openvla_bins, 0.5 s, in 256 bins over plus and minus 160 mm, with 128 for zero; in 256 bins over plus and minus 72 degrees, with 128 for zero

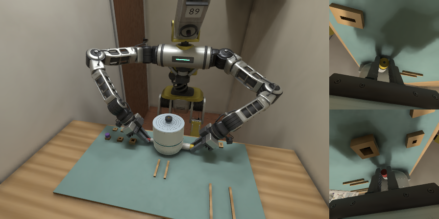R -83 141 803, 61 73 30, 22 -52 83, 14. L 131 170 765, -63 58 52, -21 52 -83, 22. Base. Camera 583, 1 -85 -53

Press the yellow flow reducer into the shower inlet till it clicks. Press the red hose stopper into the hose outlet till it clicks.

122 127 129 128 128 128 0 133 129 126 128 128 128 0 128 128 128
